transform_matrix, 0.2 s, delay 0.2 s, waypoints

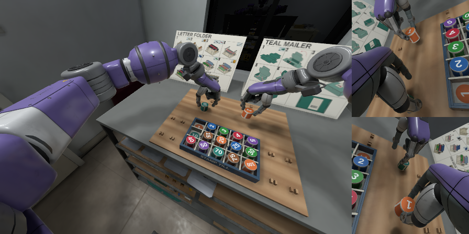R 616 -65 97, 0 -1 -100, 40 92 -1, 17, tips 15 24 124, 15 67 125, 7 45 63, -10 42 56. L 599 97 80, 0 -1 -100, -44 90 0, 29, tips 15 -16 124, 15 -77 126, 6 -44 74, -10 -40 66. Base. Camera 178 37 398, 64 32 -70, 45 -89 0
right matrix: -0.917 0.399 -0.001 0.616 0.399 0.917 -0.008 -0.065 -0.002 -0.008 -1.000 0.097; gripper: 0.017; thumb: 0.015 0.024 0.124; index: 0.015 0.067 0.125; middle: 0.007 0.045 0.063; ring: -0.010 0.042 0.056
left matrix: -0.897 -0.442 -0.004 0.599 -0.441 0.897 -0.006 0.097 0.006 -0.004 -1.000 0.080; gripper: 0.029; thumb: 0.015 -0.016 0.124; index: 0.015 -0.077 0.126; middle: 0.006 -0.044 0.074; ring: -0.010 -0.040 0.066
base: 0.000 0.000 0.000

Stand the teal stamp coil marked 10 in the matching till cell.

right matrix: -0.827 0.561 -0.005 0.561 0.561 0.827 -0.003 0.021 0.002 -0.005 -1.000 0.097; gripper: 0.002; thumb: 0.016 0.035 0.122; index: 0.017 0.056 0.123
left matrix: -0.914 -0.405 0.002 0.644 -0.405 0.914 -0.002 0.109 -0.002 -0.003 -1.000 0.071; gripper: 0.030
